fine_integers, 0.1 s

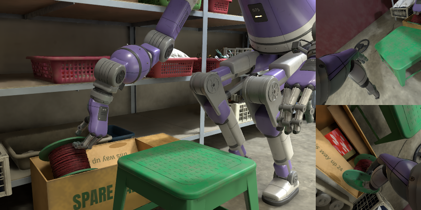R 625 -212 265, 38 -71 -59, 3 65 -76, 19, tips 15 27 124, 21 61 126, 4 61 126, -12 65 122. L 356 299 374, 0 0 -100, -100 0 0, 96, tips 15 12 123, 21 -106 124, 4 -106 125, -13 -107 122. Camera 961 581 519, -61 -77 -18, -78 62 0
62460,-21163,26498,-1891,25098,-11597,1912,1540,2717,12448,2092,6118,12580,409,6139,12573,-1238,6511,12182,35625,29913,37377,22188,-22195,-52,9600,1504,1200,12308,2110,-10567,12423,397,-10621,12530,-1255,-10690,12154

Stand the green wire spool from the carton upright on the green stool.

62473,-21172,26497,-1895,25097,-11573,929,1540,3217,12448,2093,5518,12580,409,5539,12573,-1238,5911,12182,35626,29916,37365,22188,-22195,-52,9600,1502,1200,12308,2112,-10567,12423,397,-10620,12530,-1256,-10690,12154
